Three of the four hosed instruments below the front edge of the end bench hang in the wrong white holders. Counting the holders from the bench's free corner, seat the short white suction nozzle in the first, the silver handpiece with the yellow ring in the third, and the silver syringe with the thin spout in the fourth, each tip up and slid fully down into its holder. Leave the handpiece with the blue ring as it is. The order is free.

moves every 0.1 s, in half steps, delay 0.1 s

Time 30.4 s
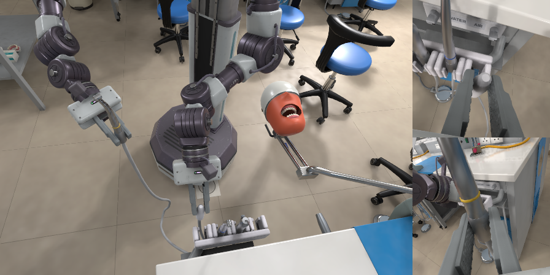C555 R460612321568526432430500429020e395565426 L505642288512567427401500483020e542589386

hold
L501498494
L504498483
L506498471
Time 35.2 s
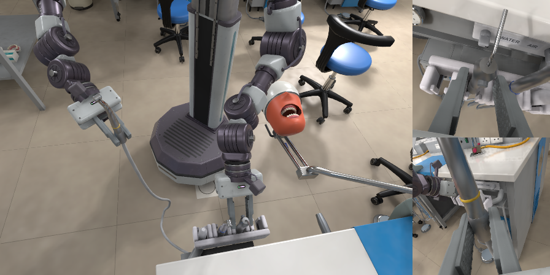C555 R460613321568526432430500429020e395565426 L531649282513567427401500483033e557587389

hold
hold
L500498504500500500467
hold
hold
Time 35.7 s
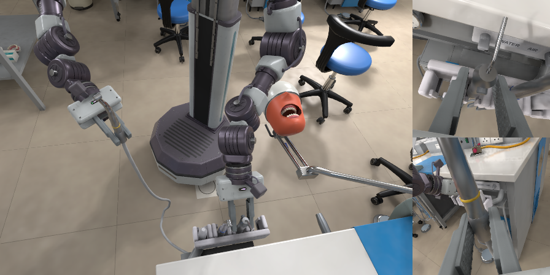C555 R460612321568526432430500429020e395565426 L531649281512567427401500483031e557587388

hold
hold
hold
hold
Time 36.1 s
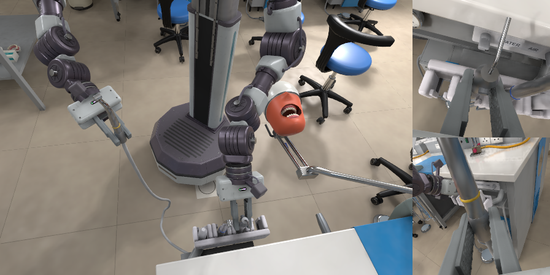C555 R460612321568526432430500429020e395565426 L531649281512567427401500483021e557587388

hold
L498484502
L498468502
L500448502
L500440502e522490495
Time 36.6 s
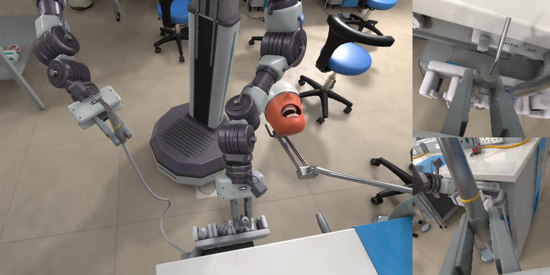C555 R460612321568526432430500429020e395565426 L531647281512567427401500483021e557586388

L500442504498500498500
L499452508
L495472527
L493486543
